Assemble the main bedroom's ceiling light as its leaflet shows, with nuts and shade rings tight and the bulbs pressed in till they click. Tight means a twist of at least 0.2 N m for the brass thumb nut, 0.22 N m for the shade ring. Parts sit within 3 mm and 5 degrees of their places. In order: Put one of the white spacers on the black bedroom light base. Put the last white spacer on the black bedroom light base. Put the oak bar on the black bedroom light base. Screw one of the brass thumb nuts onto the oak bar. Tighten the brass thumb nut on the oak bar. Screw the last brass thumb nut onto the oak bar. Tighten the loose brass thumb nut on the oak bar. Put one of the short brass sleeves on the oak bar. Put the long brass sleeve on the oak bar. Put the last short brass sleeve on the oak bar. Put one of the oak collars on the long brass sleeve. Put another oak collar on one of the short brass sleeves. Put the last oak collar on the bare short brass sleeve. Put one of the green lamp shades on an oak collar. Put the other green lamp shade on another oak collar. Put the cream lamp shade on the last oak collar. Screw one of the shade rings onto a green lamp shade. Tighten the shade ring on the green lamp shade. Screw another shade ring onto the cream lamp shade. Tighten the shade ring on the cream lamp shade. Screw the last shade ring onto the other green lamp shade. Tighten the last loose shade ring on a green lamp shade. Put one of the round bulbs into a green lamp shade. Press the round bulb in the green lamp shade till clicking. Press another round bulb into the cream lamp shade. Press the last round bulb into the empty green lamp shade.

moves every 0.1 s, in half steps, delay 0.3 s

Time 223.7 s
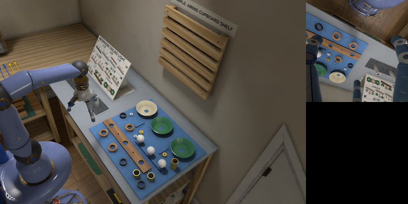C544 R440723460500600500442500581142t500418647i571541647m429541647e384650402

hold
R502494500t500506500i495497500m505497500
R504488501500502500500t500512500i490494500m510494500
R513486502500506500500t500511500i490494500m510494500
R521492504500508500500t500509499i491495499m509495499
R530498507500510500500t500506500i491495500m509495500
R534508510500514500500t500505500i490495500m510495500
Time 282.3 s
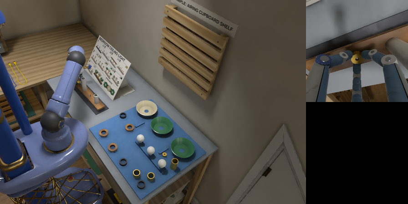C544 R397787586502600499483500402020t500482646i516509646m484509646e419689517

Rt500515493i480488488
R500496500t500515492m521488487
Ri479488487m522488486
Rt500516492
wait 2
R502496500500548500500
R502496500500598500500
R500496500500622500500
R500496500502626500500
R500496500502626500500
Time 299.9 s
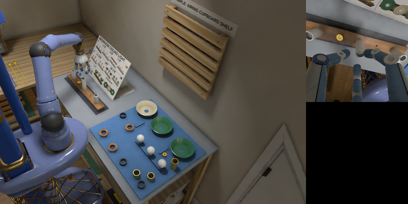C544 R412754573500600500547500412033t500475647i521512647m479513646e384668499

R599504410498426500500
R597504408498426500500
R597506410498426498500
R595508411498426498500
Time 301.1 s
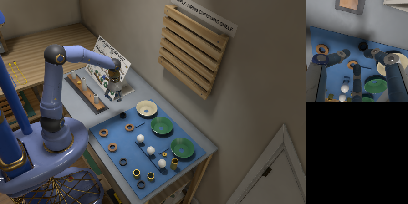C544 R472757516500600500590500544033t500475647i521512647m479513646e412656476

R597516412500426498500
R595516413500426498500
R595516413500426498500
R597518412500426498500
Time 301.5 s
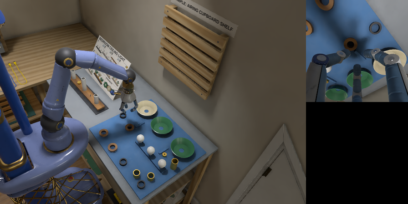C544 R492760497499600500555501584033t500475647i521512647m479513646e424659476

R597520412500428498500
R597522412500428498500e580546473
R596524415500432498500
R596528415500440498500
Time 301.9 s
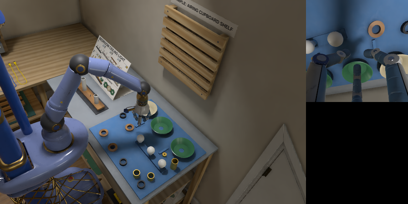C544 R512763478499600499505501600033t500475647i521512647m479513646e440664472

R594532417502452498500
R584534427502464498500
R568536440500474498500
R545540461500484498500
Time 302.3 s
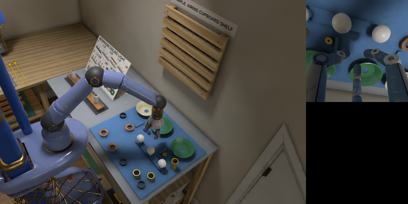C544 R532769459498600499458500591033t500475647i521512647m479513646e457675465

R525540481500492498500
R509524496
R502508502
hold
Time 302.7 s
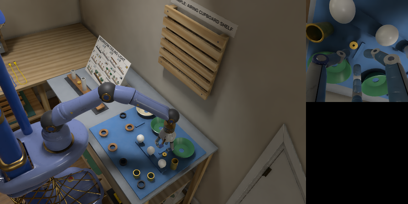C544 R546776446498600499440499580033t500475647i521512647m479513646e470689456

R500500502500500498500
hold
hold
hold
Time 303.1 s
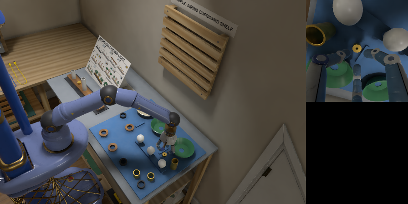C544 R547780445498600499439500579033t500475647i521512647m479513646e471691455

hold
hold
R498500500
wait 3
R500514500
R500528500
R500544500
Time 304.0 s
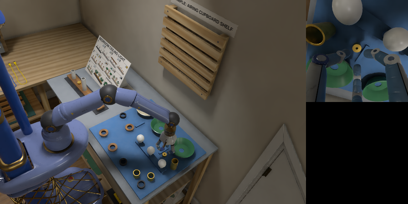C544 R547780445499600499439500579033t500475647i521512647m479513646e471690456

R500550500t500503500i498499500m502499500
R500544500t500506500i496498500m503497500
R500532500m503497500
R500518500t500506500i496497500m504498500
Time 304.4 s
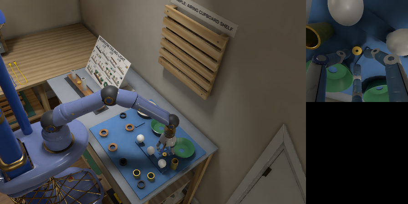C544 R547785445499600499439500579033t500475647i521512647m479513646e472692456

Rt500500499i496497500m504498500
Ri501500500m504498500
Rt500504498i496498498m503498498
Rt500512496i488493494m510494494
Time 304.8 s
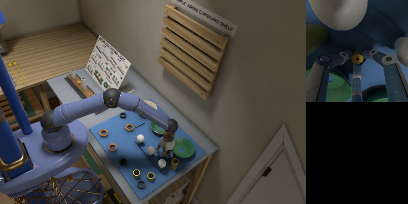C544 R547792445499600499439500579024t500481647i518510647m482510646e474696455

Rt500514495i484491492m514492492
R498496500
R500482500
R498464500e491484508
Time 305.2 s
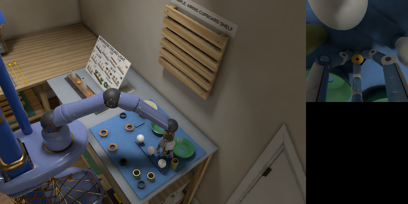C544 R547792445499600499439500579021t500482646i517510646m484509646e474696456

R491446506500498500500
R481438520500494500500
R462438544500486500500
R442444570500478500500t500512495i484491492m514492493
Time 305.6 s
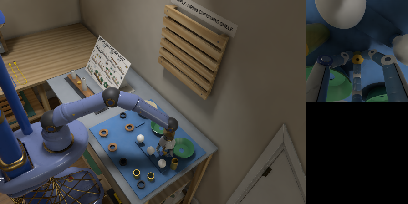C544 R547789445499600499439500579020t500483646i516510646m484509646e473694456

R427454589500468500500t500514493i482490490m516491491
R423462600500458502500t500515493i481489489m518490490
R423470606498450502500t500516492i480488488m519489489
R425476610498446502500
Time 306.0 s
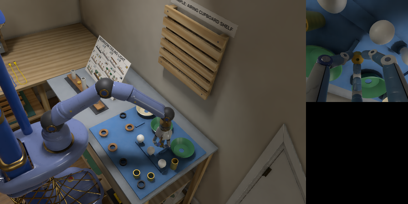C544 R539777454500600499432501573020t500483646i516510646m485509646e464682460

R426480614500444502500e449468534
R428484615500444502500t500514493i481490490m516490491
R428488615500444502500t500513494i483491491m514491492
R430490613500446502500t500511495i485492493m513493494
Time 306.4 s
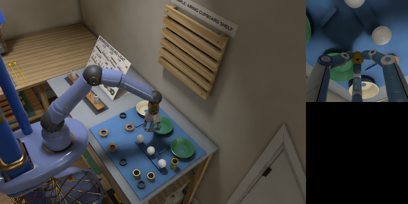C544 R526771472500600498414501551019t500484646i516510646m485509646e451671466

R430490613500446502500
R430492613500446502500i485492492m513493493
R428494612500444502500m513492493
R425496610502444500500
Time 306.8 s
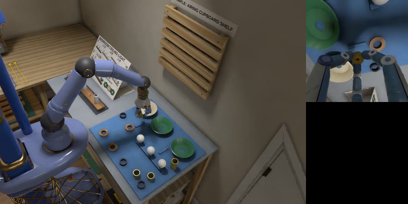C544 R509767500500600499400500508020t500484646i516510646m485509646e443666473

R421498607502446500500t500512494i484491491m514492492
R416500606500446502500e477506537
R411502598500446502500t500511495i485491492m514493493
R403504592502446500500
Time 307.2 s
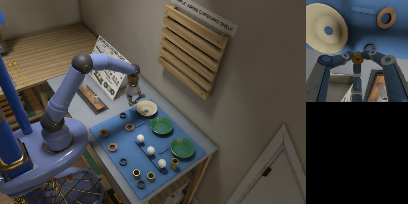C544 R494766523501600498405500468020t500484646i516510646m484510646e438666479

R395504579502444500500t500513494i483490491m515492492
R387506568500444502500t500512494i484491491m514492492
R378510552500446502500e483498509
R372512534502448500500t500514493i482490490m516491491e488494500
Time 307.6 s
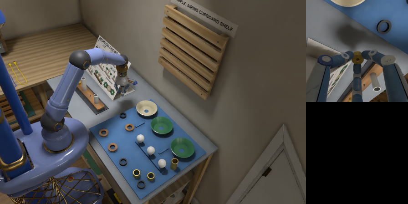C544 R476767545501600498425500434020t500484646i516510646m485510646e433667486

R371514516502452500500t500512494i484492491m514492492e489492496
R371518504500458502500t500514493i482490490m516491491e484492499
R383522494500468502500t500515492i480489488m518490490
R404526490500478502500t500516492i479489488m519490489
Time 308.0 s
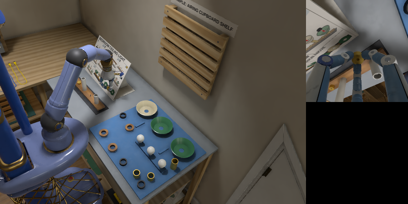C544 R451769556501600499456499410019t500484646i516510646m485510646e429667489

R437532492500488502500
R467534496500494502500
R488522500
Rt500510495i485492492m513493493
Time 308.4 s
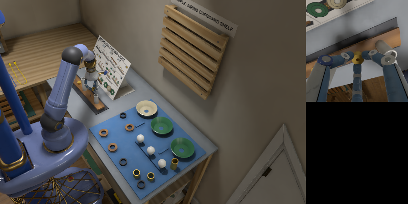C544 R427774556502600499480500402019t500484646i516510646m485510646e424665489

hold
hold
hold
R502518500
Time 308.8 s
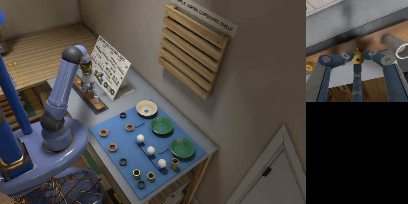C544 R422779556501600499482500402020t500484646i516511646m485510646e424666492

R502536502
R500536502
R500524500t500512494i483490490m515492492
R500514500t500511495i485492492m513493493
R500512500i484491492m514492493
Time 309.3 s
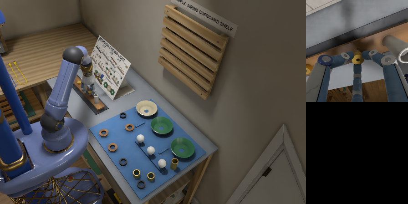C544 R423782556501600499482500402020t500484646i516511646m484510646e425668494

R500506500i485492492m513493494
Rt500512494i482490490m515491492
Rt500514493i481489489m517490491
Rt500515492i479488487m519489489
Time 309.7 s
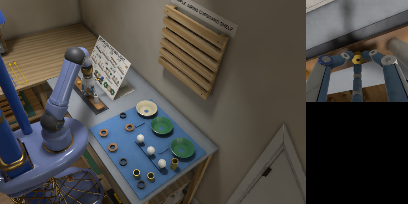C544 R423786556501600499482499402020t500484646i516511646m485510646e426669496

R500502500500508500500t500517491i477487486m521488488
R500502500500550500500i476487485m522488487
R502500500500596500500t500518490m522487486
R502500500500618500500
R502502500500624500500
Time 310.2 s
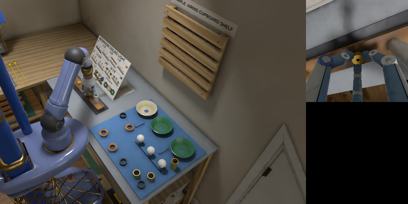C544 R423787556501600499480500402019t500485646i516511646m485510646e425669496

R500500498500624500500
R500500498500624500500e461494507
R500502498500624500500
R500502498500624500500
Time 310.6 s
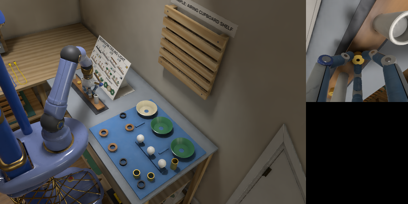C544 R423787556501600499417500444019t500485645i516511646m485511646e420668497

R500500498500622500500
R498500498500624500500
R498502498500624500500
R498502498500624500500
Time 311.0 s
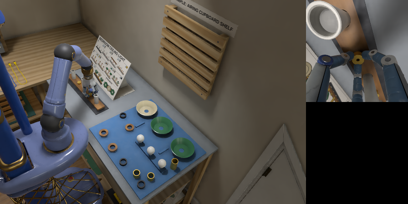C544 R423786556500600500404501529019t500485645i516510646m485510646e413667498

R496502499500624500500e459504510
R496502501500622500500
R496502501500622500500i475488485m522487487
R498502500500624500500
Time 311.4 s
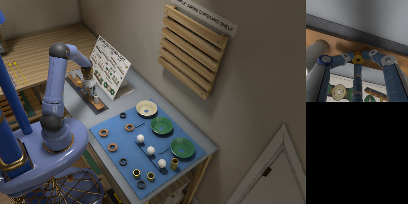C544 R423786555500600500464500593019t500485646i516510646m485510646e406667499

R498502500498624500500
R498502502498624500500
R498502502500624500500
R498502502500624498500e457514510
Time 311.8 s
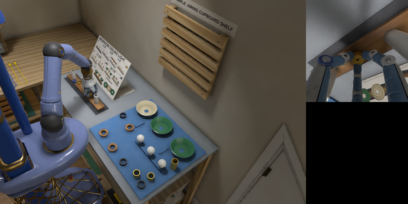C544 R422786555500600500550500587019t500485645i516511646m485510646e398668501

R498502500500624500500
R500502500500624500500
R500502500500624500500
R500502500500622498500e454524513
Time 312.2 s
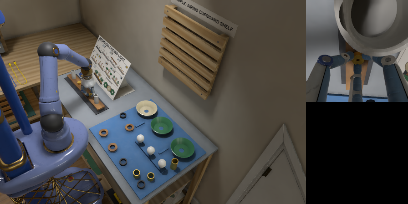C544 R422786556500600499599500515019t500485645i515511646m485510646e391670503

R502502500500624498500
R502502500500624500500
R502502500500622500500
R502502500498614500500t499514493i481491490m518490490
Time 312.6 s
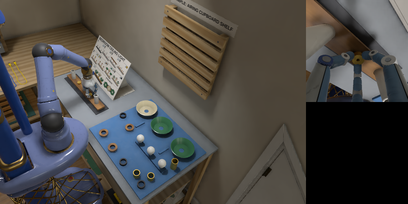C544 R422786556500600500574500432019t500485645i515511646m485510646e383674505

R500502498498574500500t500505498i493497497m506497497
R500502498500530500500t500499500i501500500m499500500
Rt500499500i501501500m499500500
Rt500499500i501501500m498501500
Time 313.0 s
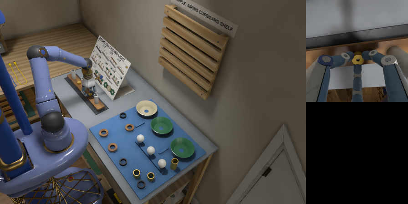C544 R422786557500600500505500400019t500485645i516511646m485510646e375679507

Rt500498500i501501500m498501500
Rt500496500i502502500m497502500
Rt500496499
Rt500497500i501501500m498501500
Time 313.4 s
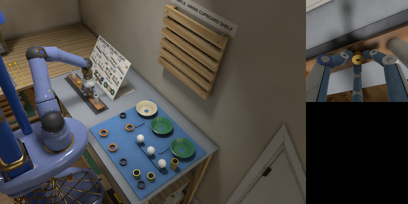C544 R422786557500600500482500402023t500482646i518512647m483511646e374679507

Rt500498500i501500500m498500500
R500500500500492500500t500498501i501499500
R500500500500450500500
R500498500500406500500e523482494
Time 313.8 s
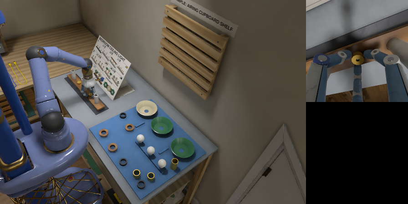C544 R422786556500600500483500402030t500478646i520513647m481513646e374679507

R500498500500384500500t500499500
R500498500500380500500
R502498500500378500500
R502498500500378502500
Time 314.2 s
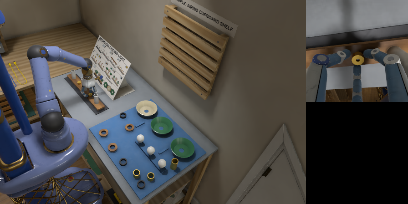C544 R422786556500600500517499401032t500476646i521512647m479513646e376677507

R500498500500378502500
R500498500500380500500
R500500498500380500500e531488492
R500500500500378500500
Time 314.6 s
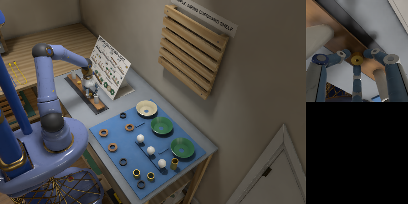C544 R422786556501600499581499441032t500476646i521512647m479513646e385673505

R500500500500378500500
R502498500500380500500
R502498498498378500500
R500498498498378500500
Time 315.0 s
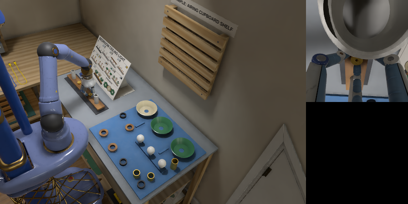C544 R422786556501600499594499535032t500476646i521512647m479513646e392670503

R500498500500380502500e529496492
R500500500500380502500
R500500500498380500500
R500498500500378500500
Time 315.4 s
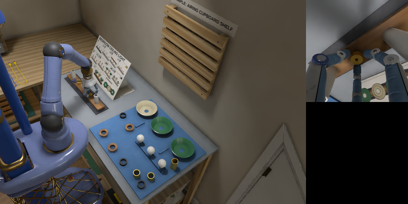C544 R422786556501600499542500591032t500476646i521512647m479513646e400668501

R500498500500378500500
R500500500500378500500
R500500500500380500500
R502498500500378500500
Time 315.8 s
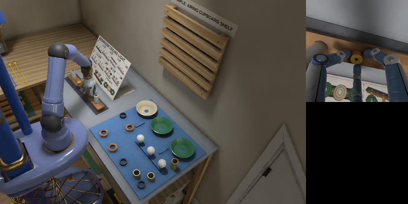C544 R422786556501600499458501591032t500476646i521512647m479513646e406667499

R502498498500378500500e528502495
R500500498500378500500t500502500i498498500m501498500
R498500500500378500500t500505500i496497500m503497500
R500500500500388500500
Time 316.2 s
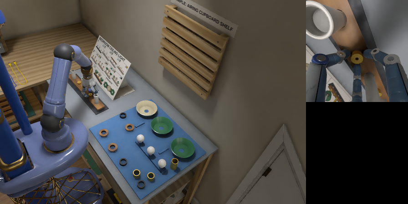C544 R423786556501600500401501514032t500476646i521512647m479513646e414667498

R500500500500428500500t500504500i497498500m504498500
R500500500500472500500t500501499i497498498m503499499
Rt500508496i488493494m511494495
Rt500512494i483490490m515492491
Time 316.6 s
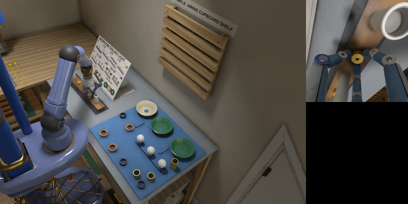C544 R423786556501600499425500434026t500480646i518510647m481510646e420668496

Rt500509496i486492493m511494494
R500498500500500500500t500510495i485491491m513493492
R500498500500508500500m512493493
R500498500500550500500
R500498500500596500500
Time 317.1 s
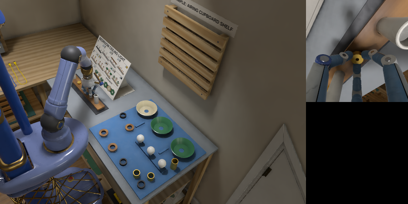C544 R423787556501600499434500425020t500482645i516509646m485509645e421668496

R500498500500618500500t500511495i484491491m514492492
R500498500500622500500t500513494i481490490m516491491
R500498500500624500500t500515493i479489488m518489489e461496507
R500498500500624500500t500515492i478488486m519489488
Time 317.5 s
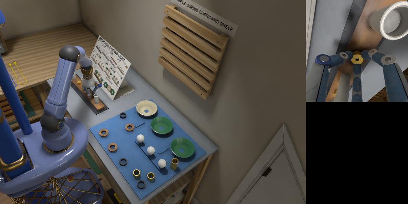C544 R423787556501600499412500452020t500482645i516509646m485509645e419668497

R500498500500624500500
R500498500500624500500
R500498500500624500500
R500498500500624500500
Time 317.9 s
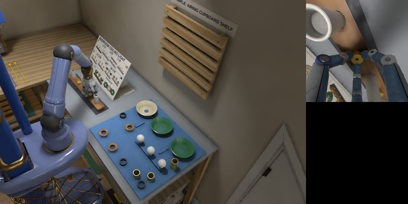C544 R423787556501600499408501538019t500482645i516509646m485508645e411667498

R500498500500624500500
R500498500500622500500e461504507
R500498500500622500500
R498498500500624498500
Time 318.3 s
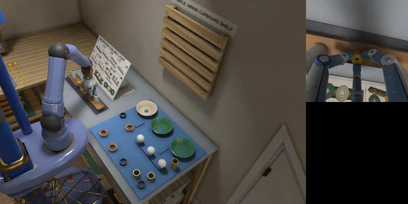C544 R423787556500600499473501596019t500482645i516508645m485508645e405667500

R500498500500624498500
R500498500500624500500
R500498500500624500500
R500498500500624500500
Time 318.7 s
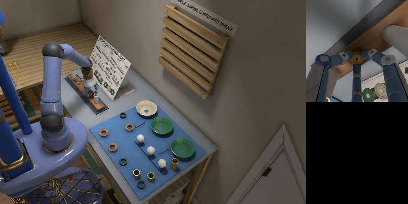C544 R422786556500600499558500582019t500482645i516508645m485508645e397669501

R500498500500622498500e457514508
R500498500500624498500
R500498500500624498500i479489487m518488488
R500498500500624498500
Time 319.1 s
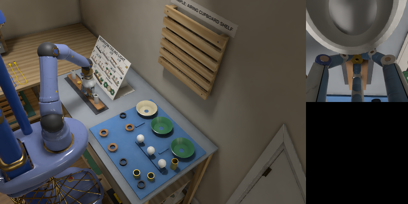C544 R422786556500600499600500506019t500482645i516509645m485508645e391670503

R500498500500624498500
R500498500500624498500e455524511
R500498498500624500500
R500498498500624500500
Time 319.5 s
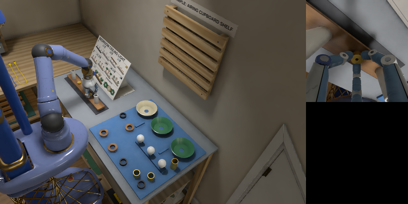C544 R422786556500600499575499434019t500482645i515509645m485508645e382674505

R500498498500622498500
R500498498500614498500t500512494i484491491m515492491e459532510
R500498498500574500500t500504499i494497498m505497498
R500498498500528500500t500499500i500501500m499500500
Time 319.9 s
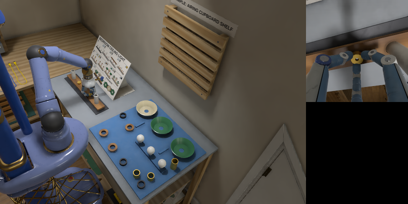C544 R422786556500600500483500402019t500482645i515509645m485508645e374679507

Ri501501500m499501500
Rt500499499i501501499m499501499
R500500500t500499499i501501499m499501499
hold
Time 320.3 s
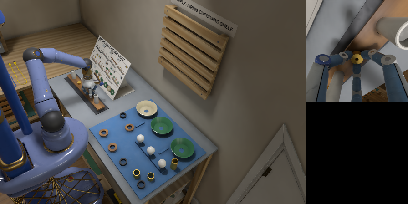C544 R422786556500600500434500425021t500481646i516509646m484508645e368683509

Ri501501500m499500500
R500500500500492500500
R500500500500452500500
R500498500500406500500
R500498500500380500500
